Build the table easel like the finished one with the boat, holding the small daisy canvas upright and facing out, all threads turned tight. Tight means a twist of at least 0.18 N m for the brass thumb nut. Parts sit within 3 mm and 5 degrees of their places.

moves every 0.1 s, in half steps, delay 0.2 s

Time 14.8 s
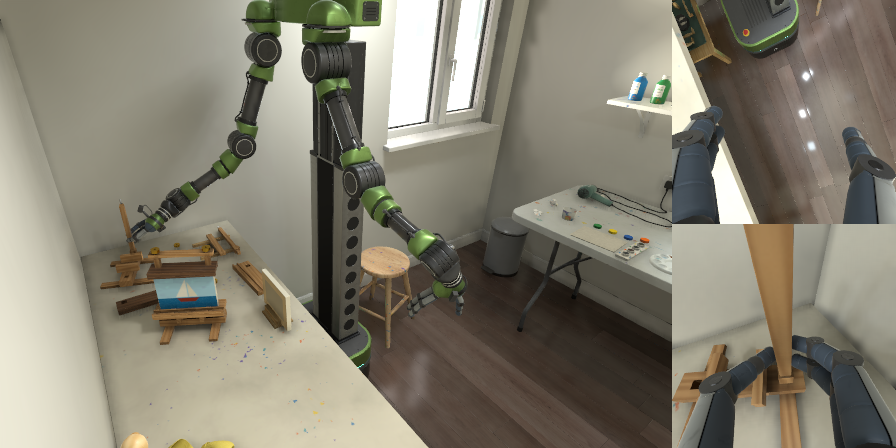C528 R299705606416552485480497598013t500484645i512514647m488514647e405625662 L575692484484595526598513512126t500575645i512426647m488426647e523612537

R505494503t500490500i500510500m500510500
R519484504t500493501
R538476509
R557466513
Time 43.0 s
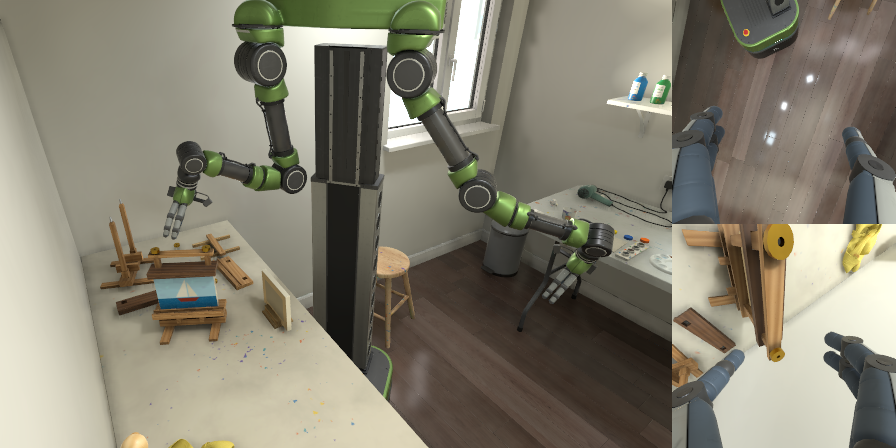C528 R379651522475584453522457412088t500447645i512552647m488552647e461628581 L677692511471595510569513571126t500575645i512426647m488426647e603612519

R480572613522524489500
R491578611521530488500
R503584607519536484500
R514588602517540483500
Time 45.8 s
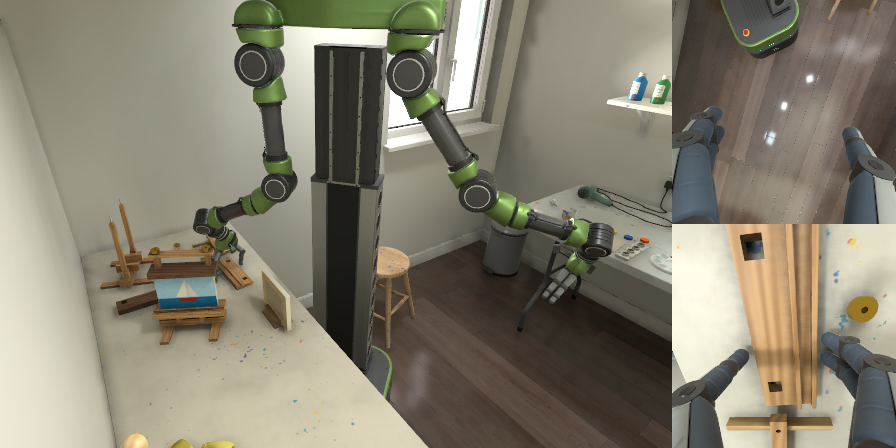C528 R397729593501600500421501439079t500452645i512548647m488548647e455629568 L677692511471595510569513571126t500575645i512426647m488426647e603612520

Ri500501500
hold
hold
Rt500506500i500495500m500495500
hold
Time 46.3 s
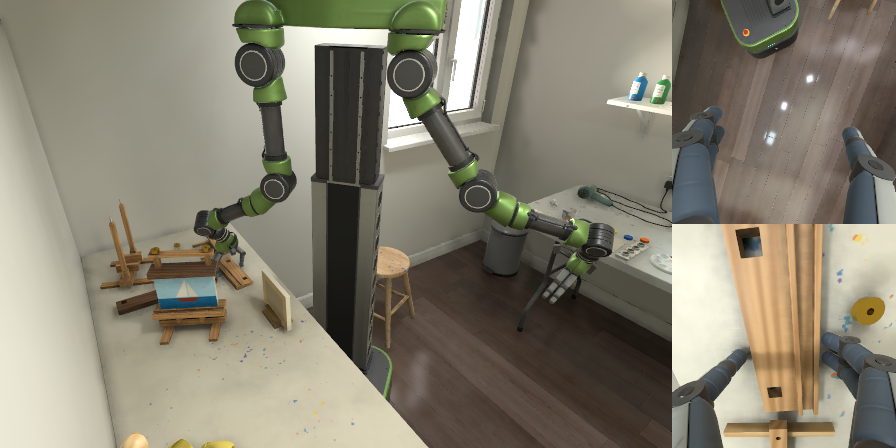C528 R397731593500600500421500439082t500450645i512549647m488549647e454629568 L678692511471595510569513571126t500575645i512426647m488426647e603612519

Ri500495500m500495500
Rt500505500i500495500m500495500
Rt500505500i500495500m500495500
Rt500505500i500495500m500495500
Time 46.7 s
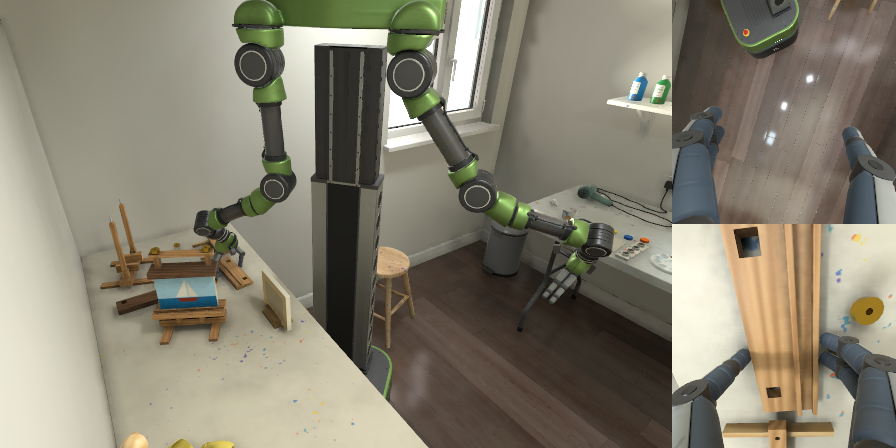C528 R397731592500600500421500439074t500455645i512546646m488547646e454629568 L677692511471595510569513571126t500575645i512426647m488426647e603612520

Rt500499500i500495500m500495500
Ri500495500m500495500
Rt500504500i500497500m500497500
Rt500514499i500491500m500491500
Rt500523496i500485499m500485499
Rt500523495i500482498m500482498
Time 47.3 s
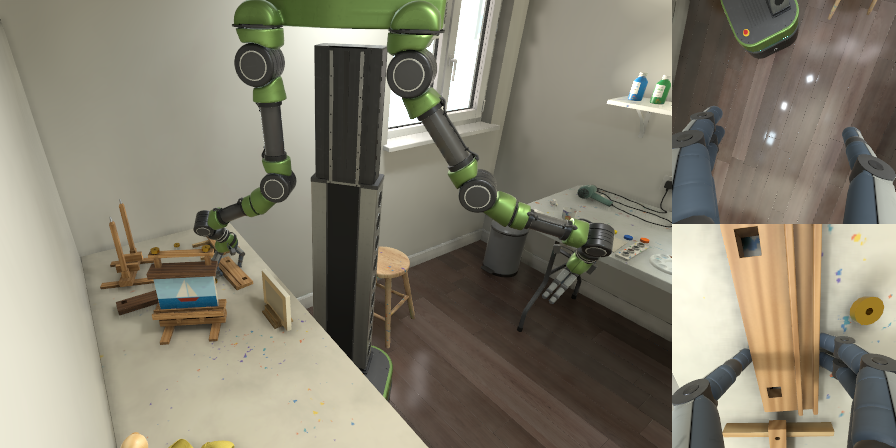C528 R397731592500600500421500439068t500458645i512543646m488543646e454629568 L677692511471595510569513571126t500575645i512426647m488426647e603612519

R502492501t500523495i500479498m500479498
R500470503i500479497m500479497
R497444505500506503500
R491422509500516507500
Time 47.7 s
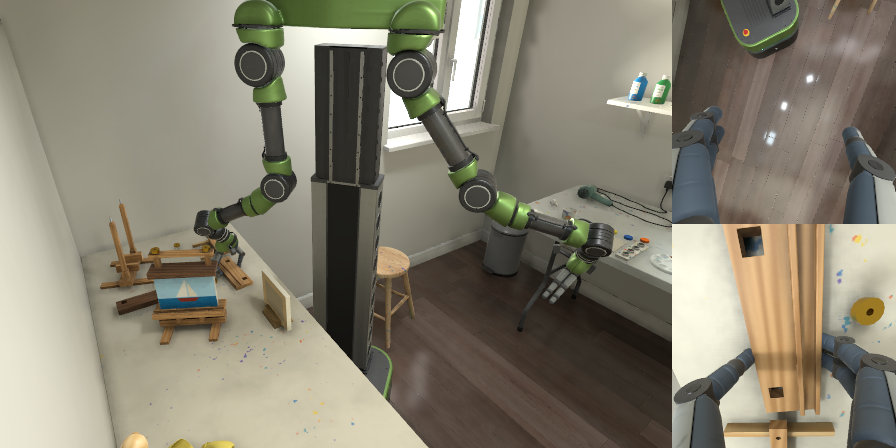C528 R398731593500600500421500439064t500461645i512542646m488543646e454629568 L677692511471595510569513571126t500575645i512426647m488426647e603612519

R486418517500530514500
R477426526500546522500
R473440532502556526500
R467452533502562528500
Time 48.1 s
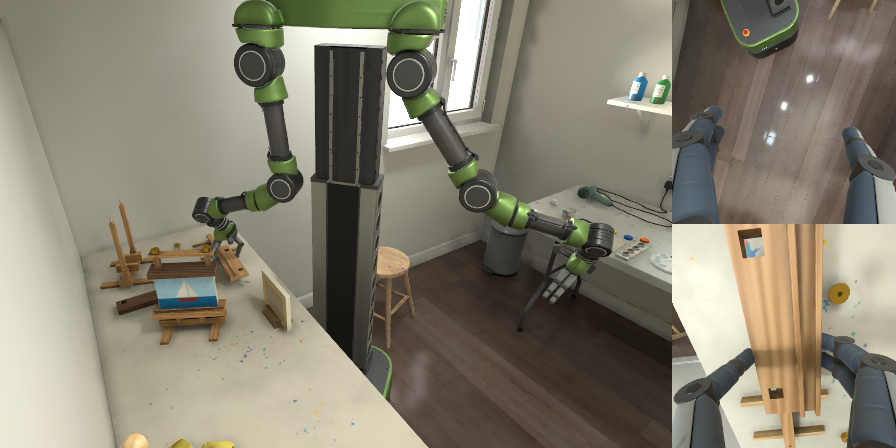C528 R396717594494600501414495449064t500461645i512542646m488543646e460629566 L678692511471595510569513571126t500575645i512426647m488426647e603612519

R464456534502562528500
R463456535500564527500
R460454536500564527500
R457452533500564527500
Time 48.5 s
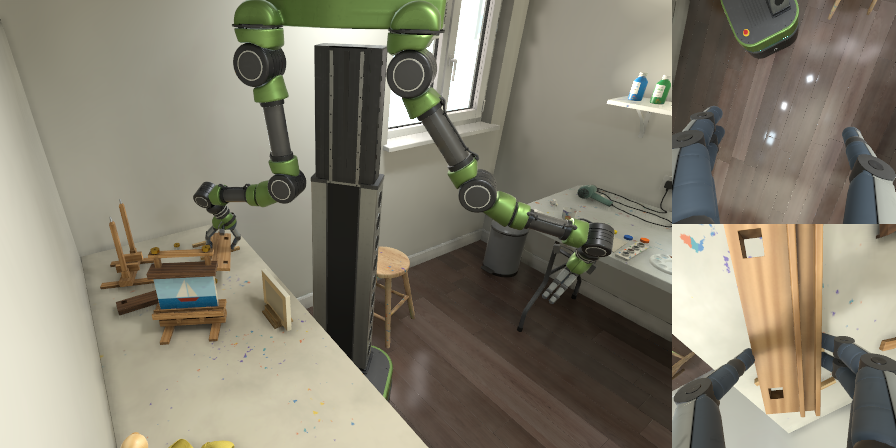C528 R391709599480598506404482479064t500461645i512542646m488543646e462628563 L677692511471595510569513571126t500575645i512426647m488426647e603612520

R454450534500564527500
R451448532500564527500
R447446531499564526500
R443446529497564525500
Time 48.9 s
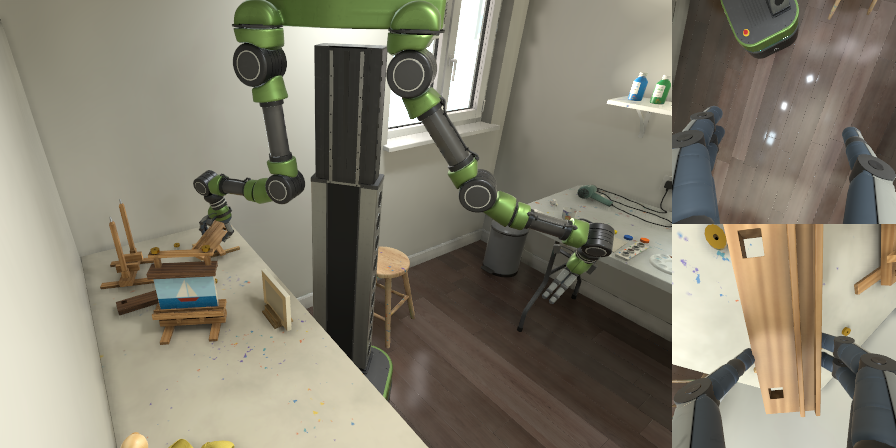C528 R382700606467593519410463522064t500461645i512542646m488543646e461628562 L677692511471595510569513571126t500575645i512426647m488426647e603612519

R440444526497564525500
R438444522496564524500
R434442517494564523500
R432442513492566521500
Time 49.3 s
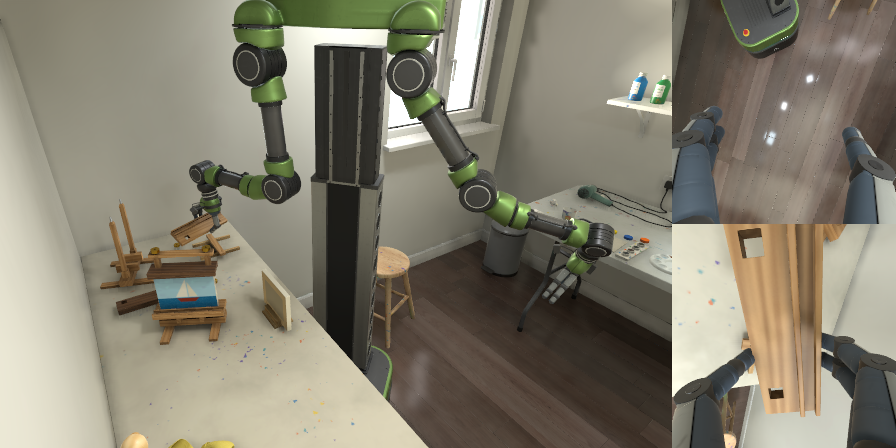C528 R372690612463587532432451555064t500461645i512542646m488542646e457629563 L677692511471595510569513571126t500575645i512426647m488426647e603612519

R431442508492566519500
R429444504490566518500
R426446497487566518500
R427448493486566517500
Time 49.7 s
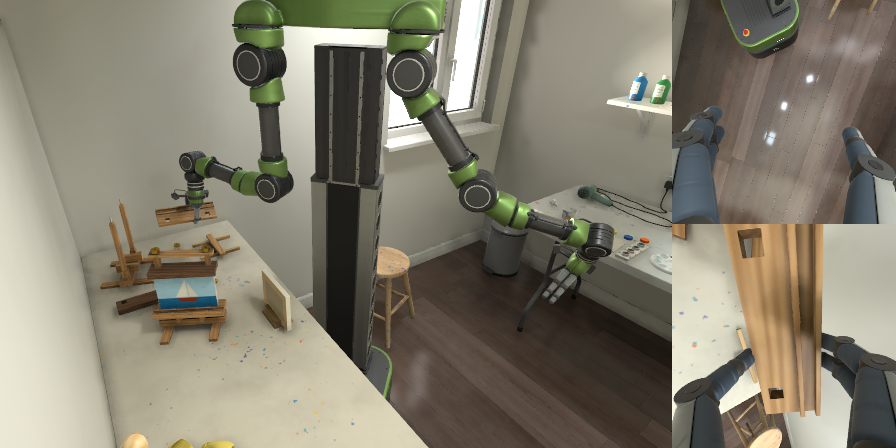C528 R360679614468584543466447578064t500461645i512542646m488542646e451630567 L677692511471595510569513571126t500575645i512426647m488426647e603612519

R426448487482566515500
R428450481481566513500
R427452476479566512500
R427456471478564511500
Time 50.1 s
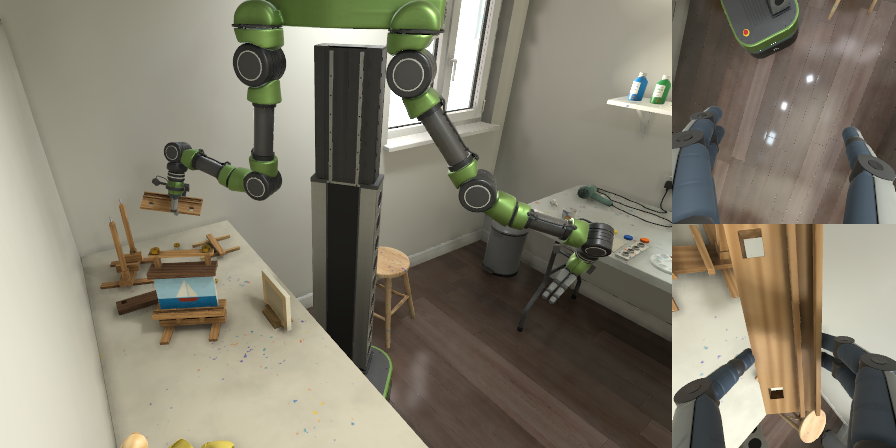C528 R347670612478586547505453588064t500461645i512542646m488542646e441630571 L677692511471595510569513571126t500575645i512426647m488426647e603612519

R427458468477564508500
R429460462475564507500
R429462458474564509500
R432464455473564508500
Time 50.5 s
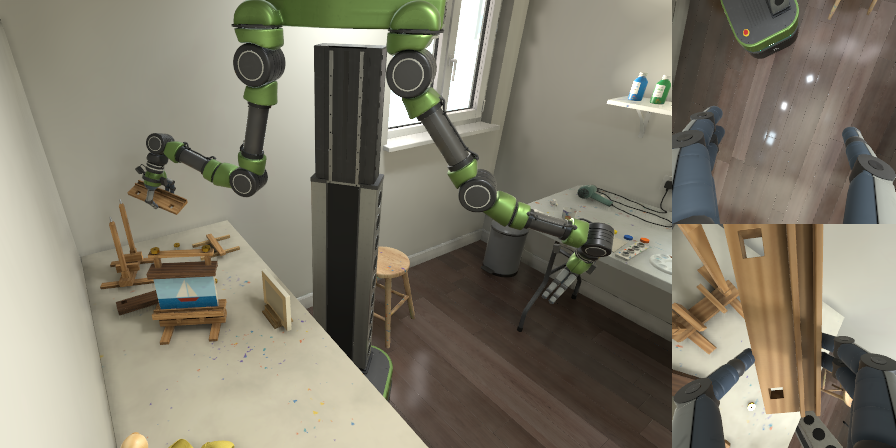C528 R335662607491591541543467584064t500461645i512542646m488542646e429628575 L677692511471595510569513571126t500575645i512426647m488426647e603612519

R432466450473564508500
R432468447470564508500
R433470443470562508500
R435472440469560510500
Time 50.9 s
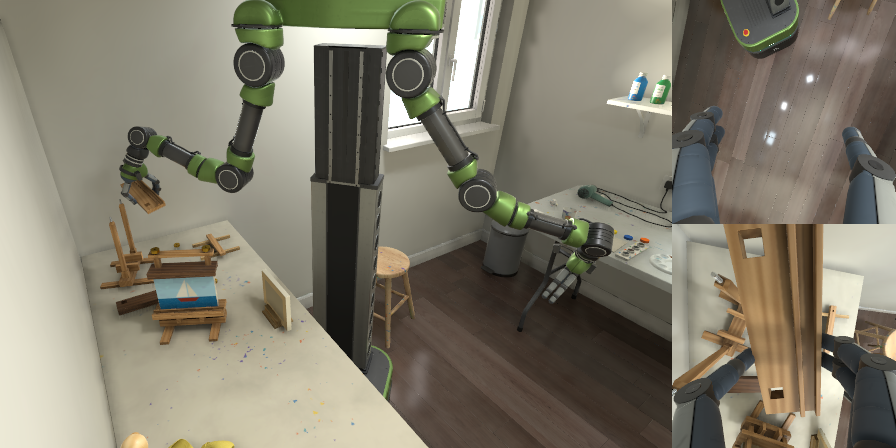C528 R323656598501596527574481564064t500461645i512542646m488542646e417625576 L677692511471595510569513571126t500575645i512426647m488426647e603612519

R438482439470556508500
R446498445473550508500
R459516457478538507500
R477530474488522506500
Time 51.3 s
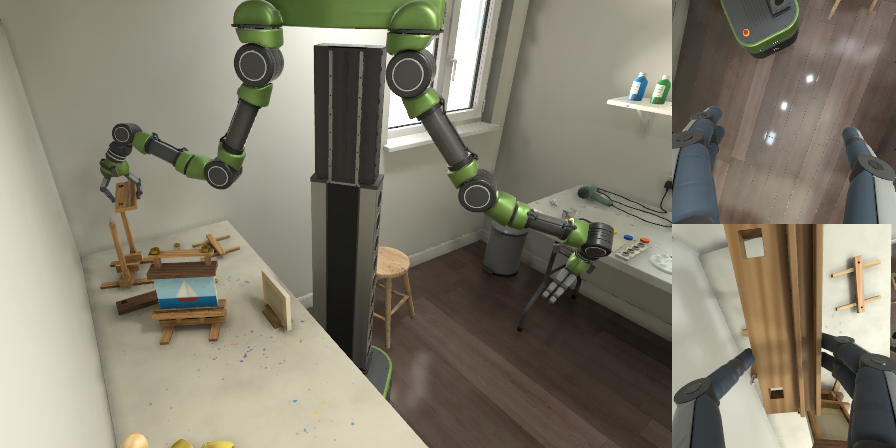C528 R311652587502600508594495535064t500461645i512542646m488542646e408622576 L677692511471595510569513571126t500575645i512426647m488426647e603612519

R491532489495510504500
hold
hold
R500500503
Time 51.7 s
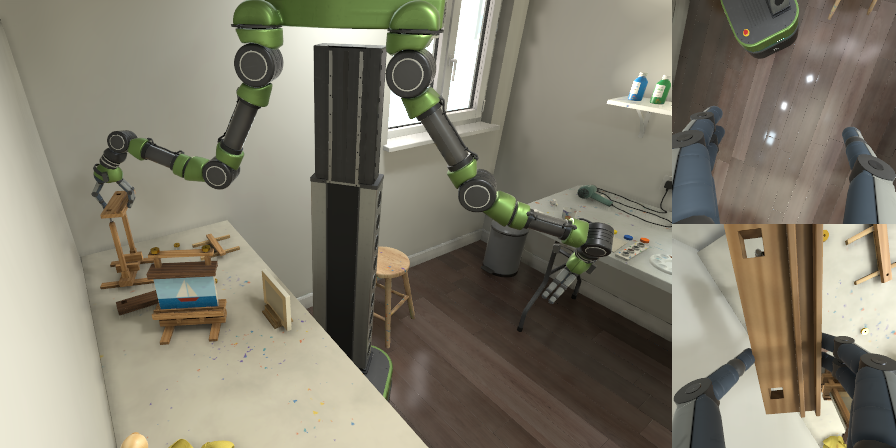C528 R307656582500600500597500522064t500461645i512542646m488542646e407621575 L677692511471595510569513571126t500575645i512426647m488426647e603612519

hold
hold
R499510502506500499500
R499520502508500499500
R499532502
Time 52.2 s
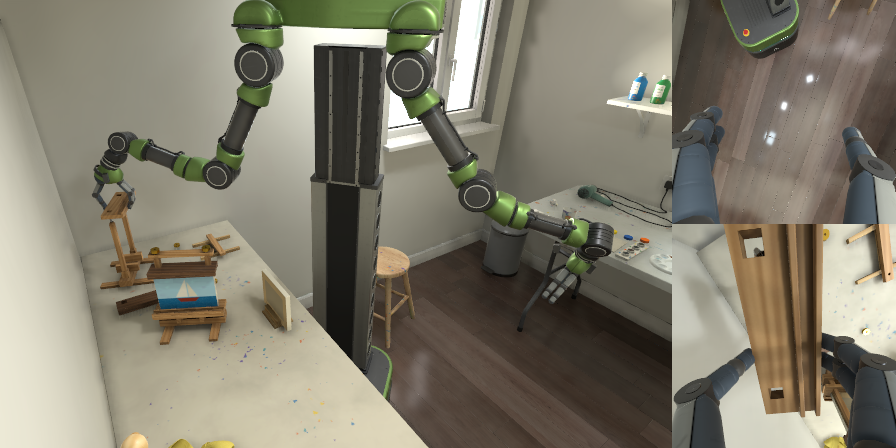C528 R307657582500600500598500522064t500461645i512542646m488542646e407621575 L677692511471595510569513571126t500575645i512426647m488426647e603612519

R499540502
R500546503
R502550501
R502560501
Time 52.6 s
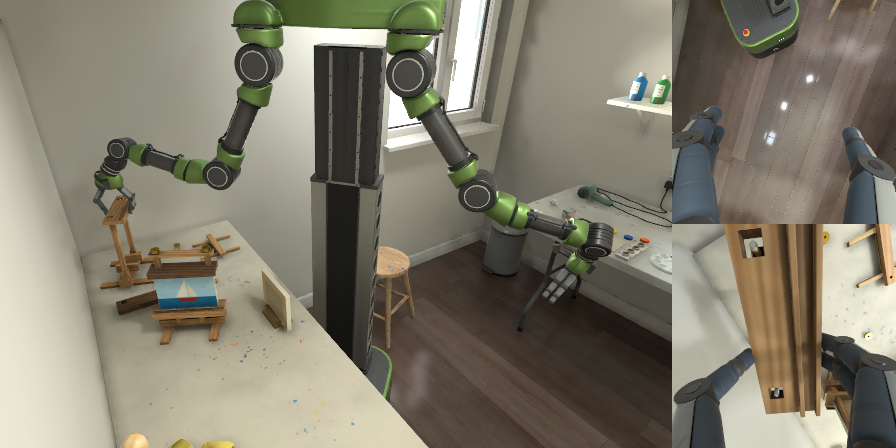C528 R306664582501600503598498522064t500461645i512542646m488542646e407622574 L677692511471595510569513571126t500575645i512426647m488426647e603612519

R502572501
R500582500
R499586502
R499588502
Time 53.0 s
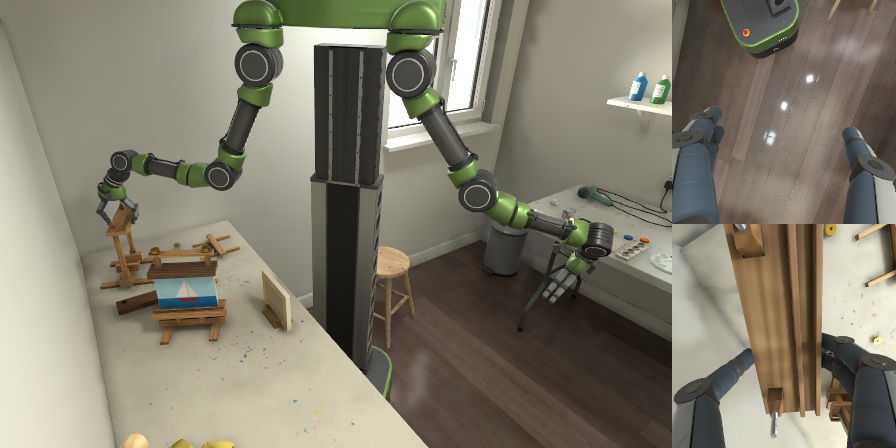C528 R307675582501600504598498522064t500461645i512542646m488542646e408622574 L677692511471595510569513571126t500575645i512426647m488426647e603612519

R500590503
R502592501
R502590501
R500586500
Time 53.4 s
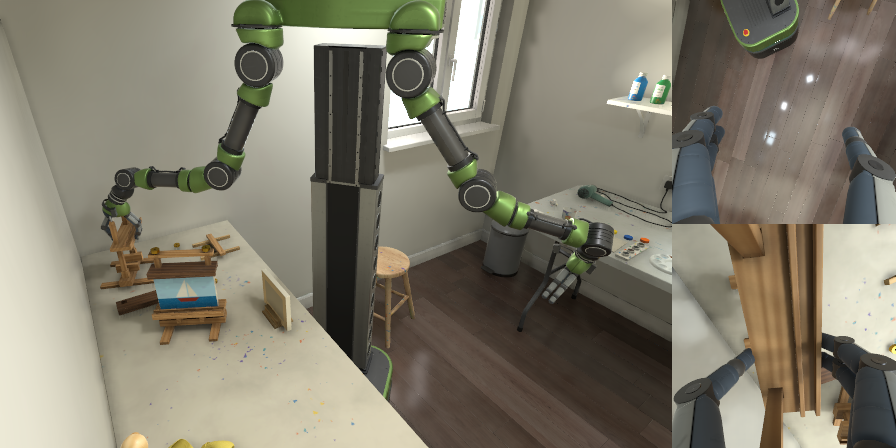C528 R306691582501600504598498522064t500461645i512542646m488542646e408622574 L677692511471595510569513571126t500575645i512426647m488426647e603612519

R500580500
R502566501
R500550503
R500534503
